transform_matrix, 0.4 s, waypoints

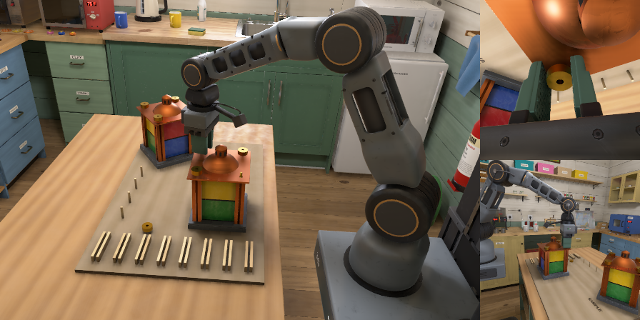R 464 -242 177, 0 0 -100, 26 97 0, 23. Base. Camera 363 598 649, 1 -86 -52, -100 -4 5
matrix: -0.967 0.256 0.000 0.464 0.256 0.967 -0.004 -0.242 -0.001 -0.004 -1.000 0.177; gripper: 0.023
base: 0.000 0.000 0.000

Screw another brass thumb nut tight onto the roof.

matrix: -0.967 0.254 0.000 0.464 0.254 0.967 -0.004 -0.242 -0.001 -0.004 -1.000 0.177; gripper: 0.038
